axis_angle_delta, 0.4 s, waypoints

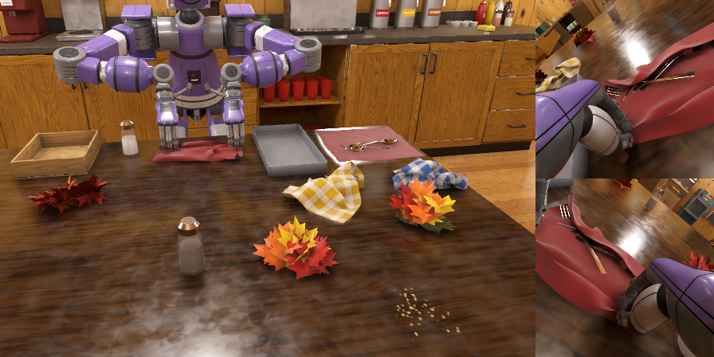R 470 -84 764, 1 0 -100, 100 0 1, 0, tips 16 45 121, 21 59 125, 4 59 124, -13 56 121. L 490 102 764, 2 0 -100, -100 0 -2, 1, tips 16 -43 122, 20 -60 125, 4 -58 124, -12 -56 122. Base. Camera 1770 -12 1258, -88 16 -44, 18 98 0

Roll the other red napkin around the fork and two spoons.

right position: -0.1 0.0 -0.4; rotation: -0.38 0.92 -0.08 0.4; thumb: 0.1 1.2 -0.5; index: -0.1 -0.9 -0.3; middle: 0.0 -0.3 -0.2; ring: 0.0 0.0 0.0
left position: -0.1 0.0 -0.4; rotation: 0.31 0.95 0.01 0.6; gripper: 0.0; thumb: 0.1 -1.4 -0.6; index: 0.0 1.1 -0.3; middle: 0.1 0.4 -0.1; ring: 0.0 0.1 0.0
base: 0.0 0.0 0.0
